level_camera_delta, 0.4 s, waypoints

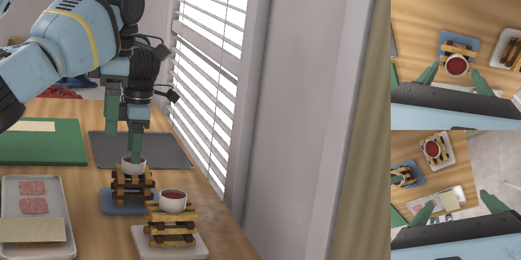R -124 312 1089, 0 100 0, 15 0 -99, 110. L -96 461 1358, 0 100 0, 19 0 -98, 78. Base. Camera 589, 3 28 96, 100 -10 0

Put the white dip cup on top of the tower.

R500500500 L476437563500500500532 B500500500
